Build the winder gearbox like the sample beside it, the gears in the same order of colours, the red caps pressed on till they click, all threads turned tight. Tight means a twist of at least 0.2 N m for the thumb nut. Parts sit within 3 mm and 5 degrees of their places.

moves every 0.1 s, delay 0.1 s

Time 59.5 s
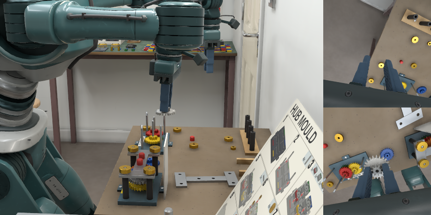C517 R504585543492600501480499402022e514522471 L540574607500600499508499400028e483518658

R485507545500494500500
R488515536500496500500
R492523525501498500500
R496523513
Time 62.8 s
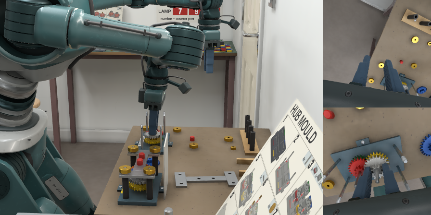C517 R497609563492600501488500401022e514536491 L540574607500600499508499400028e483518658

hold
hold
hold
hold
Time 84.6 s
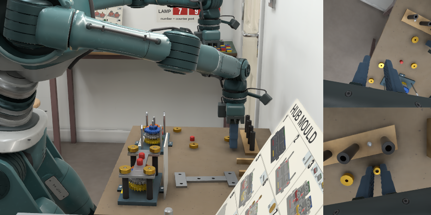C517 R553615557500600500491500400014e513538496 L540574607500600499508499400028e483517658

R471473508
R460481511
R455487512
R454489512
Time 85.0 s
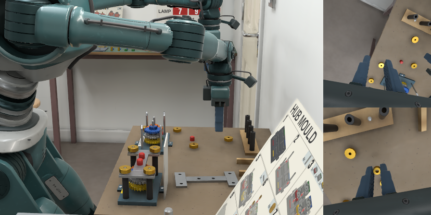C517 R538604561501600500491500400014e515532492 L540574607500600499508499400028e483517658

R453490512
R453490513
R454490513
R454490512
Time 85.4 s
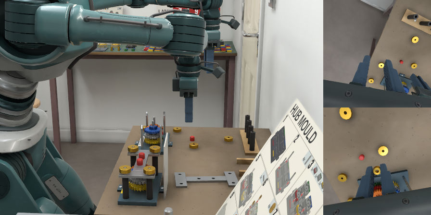C517 R518600566501600500491500400014e515529494 L540574607500600499508499400028e483517658

R457491511
R462494510
R476501507
R489506504
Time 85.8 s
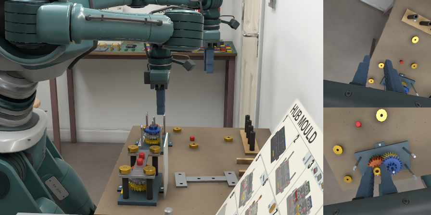C517 R500596571501600500491500400014e514529499 L540574607500600499508499400028e483517658

R496506501
hold
hold
hold
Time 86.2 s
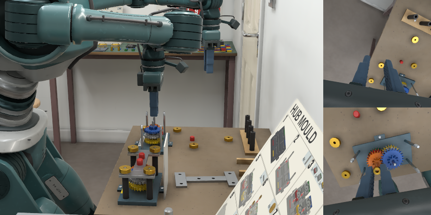C517 R498598572500600500491500400014e514530500 L540574607500600499508499400028e483517658

R500501500
R500503500
R500505500
R500505500
R500505500
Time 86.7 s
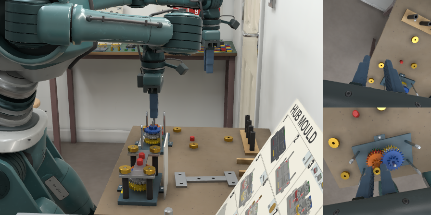C517 R498600571500600500491500400014e514530500 L540574607500600499508499400028e483517658

R500506500
R500506500
R500505500
R500505500
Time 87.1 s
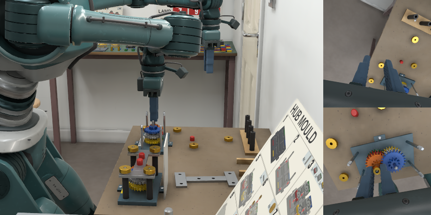C517 R498602571500600500491500400014e514532500 L540574607500600499508499400028e483517658

R500506500
R500506500
R501505500
R501503500
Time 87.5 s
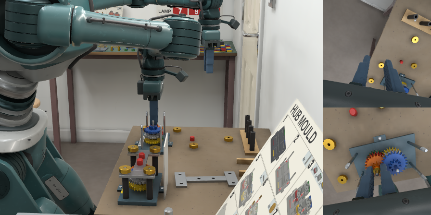C517 R498605571500600500491500400014e513533500 L540574607500600499508499400028e483517658

R500502500500500500510
R500501500500500500507
hold
hold
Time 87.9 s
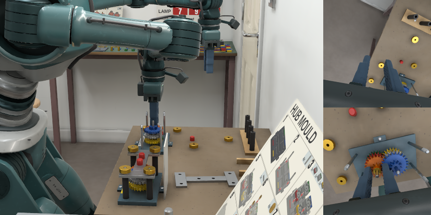C517 R498606571500600499491499400021e513534500 L540574607500600499508499400028e483517658

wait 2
R500494500
R501486500
R505474498
R512468496500500500509
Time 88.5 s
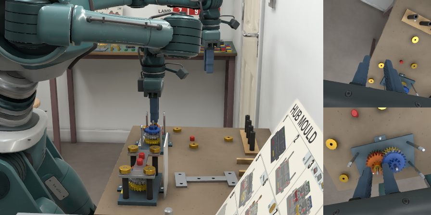C517 R499599571500600500491500400021e514530499 L540574607500600499508499400028e483517658

R527475492
R540488487
R546498485
R547503485
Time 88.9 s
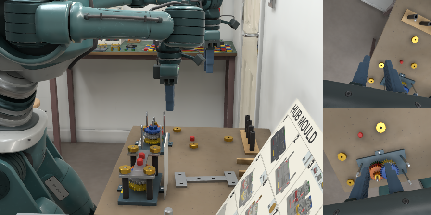C517 R515592566500600500491500400030e515526492 L540574607500600499508499400028e483517658

R547505485
R547505485
R547506485
R547506485
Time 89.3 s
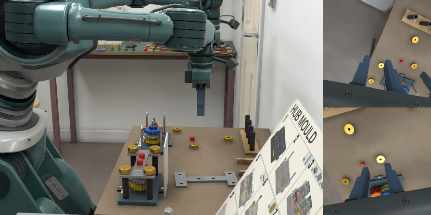C517 R536595559500600500491500400030e515528489 L540574607500600499508499400028e483517658

R547505485
R546505485
R544505486
R540504487
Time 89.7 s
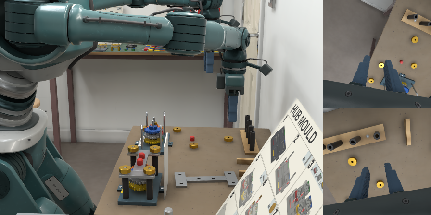C517 R554597553499600500491500400030e515529490 L540574607500600499508499400028e483517658

R528503491
R517502495
R508501499
R502500500
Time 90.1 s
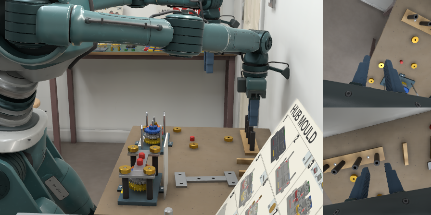C517 R565598550500600500491500400030e514531496 L540574607500600499508499400028e483517658

hold
hold
R500503500
R500507500
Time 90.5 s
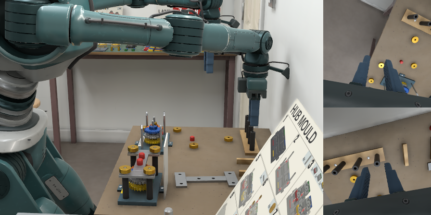C517 R565598550500600500491500400030e514531496 L540574607500600499508499400028e483517658

R500512500
R500515500
R500517501
R500517500
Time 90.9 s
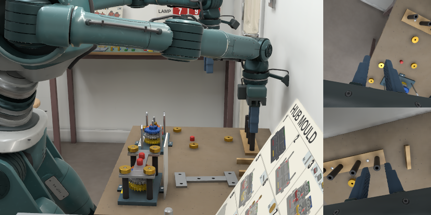C517 R565605550500600500491500400030e514534498 L540574607500600499508499400028e483517658

R500513500
R500508500500500500470
R500503500
R500501500
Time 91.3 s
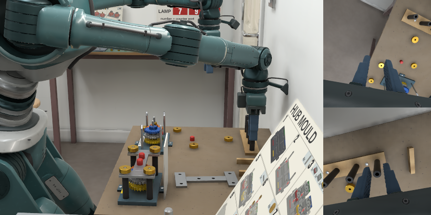C517 R565609550500600500491500400015e513536499 L540574607500600499508499400028e483517658

hold
hold
R500493500
R500483500
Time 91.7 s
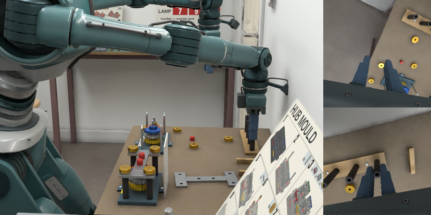C517 R565609550500600500491500400013e513536499 L540574607500600499508499400028e483517658

R497468500
R491459500
R475464501 L500500500
R458474501
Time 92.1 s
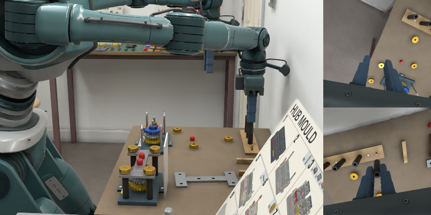C517 R560593550501600500491500400013e515527491 L540574607500600499508499400028e483517658

R449486501
R445494501
R444497501
R445498502e499493487
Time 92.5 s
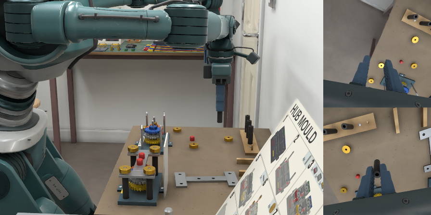C517 R537588551501600500491500400013e515524479 L540574607500600499508499400028e483517658

R444498502
R444498501
R447498502
R452499502
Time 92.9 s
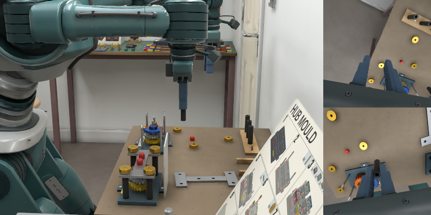C517 R512587551501600500491500400013e515522477 L540574607500600499508499400028e483517658

R467504501
R484509500
R494508501
hold
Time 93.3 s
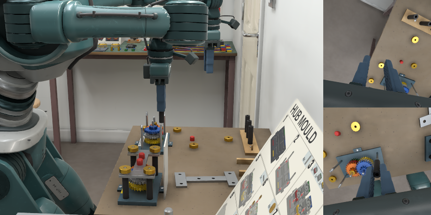C517 R503589551500600500491500400013e515523478 L540574607500600499508499400028e483517658

hold
R500500500
hold
R500502500
R500504500
R500505500
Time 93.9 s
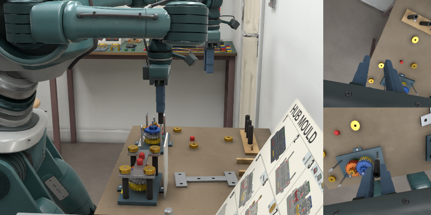C517 R503590552500600500491500400013e515523479 L540574607500600499508499400028e483517658

R500504500
hold
hold
hold
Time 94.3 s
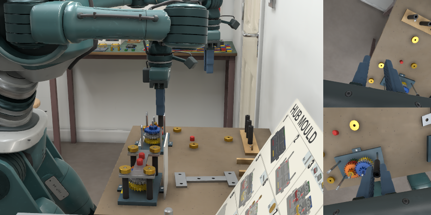C517 R503591552500600500491500400013e515524479 L540574607500600499508499400028e483517658

R500506500
R500514500
R500521500
R500525500
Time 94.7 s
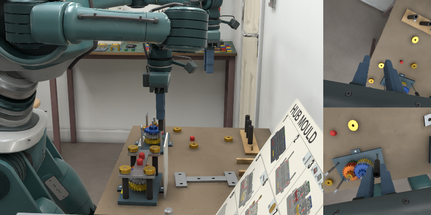C517 R503597551500600500491499400013e515527479 L540574607500600499508499400028e483517658

R500526500
R500524500
R500517500
R500510500
